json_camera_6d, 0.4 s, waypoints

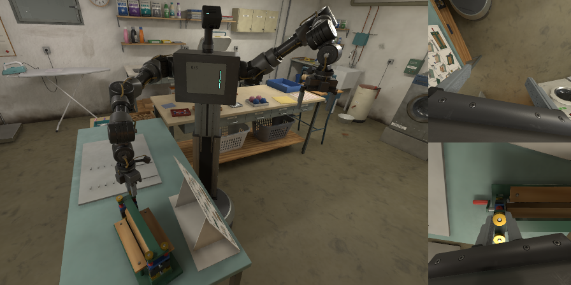R -350 208 890, -5 85 52, 78 36 -51, 24. L 422 -152 887, -5 85 52, 100 7 -2, 110. Base. Camera 1668, 5 -85 -52
{"right": {"position": [-0.350, 0.208, 0.890], "rotation": [0.623, -0.384, 0.682, 0.781, 0.356, -0.513], "gripper": 0.024}, "left": {"position": [0.422, -0.152, 0.887], "rotation": [0.056, -0.517, 0.854, 0.997, 0.069, -0.024], "gripper": 0.110}, "base": [0.000, 0.000, 0.000]}

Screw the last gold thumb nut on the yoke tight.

{"right": {"position": [-0.350, 0.209, 0.891], "rotation": [0.220, -0.502, 0.836, 0.975, 0.150, -0.166], "gripper": 0.039}, "left": {"position": [0.422, -0.151, 0.887], "rotation": [0.056, -0.517, 0.854, 0.997, 0.069, -0.023], "gripper": 0.110}, "base": [0.000, 0.000, -0.001]}
